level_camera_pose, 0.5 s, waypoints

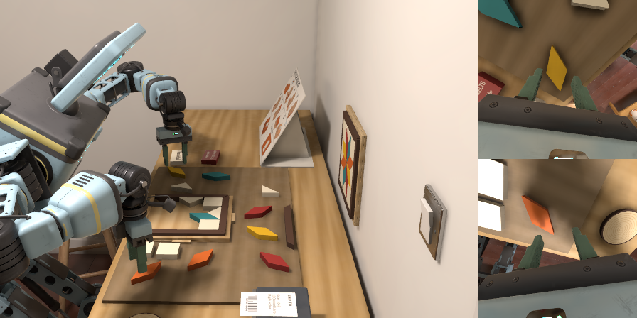R -240 701 1062, 1 100 0, 49 0 -87, 52. L -222 720 1696, -1 100 -1, -93 -1 -36, 52. Base. Camera 1600, 0 39 92, 100 1 0
R440675515501600500549500413052 L445680674499600499407499464052 B500500500

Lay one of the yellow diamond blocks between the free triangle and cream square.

L445686674499600500407499463052
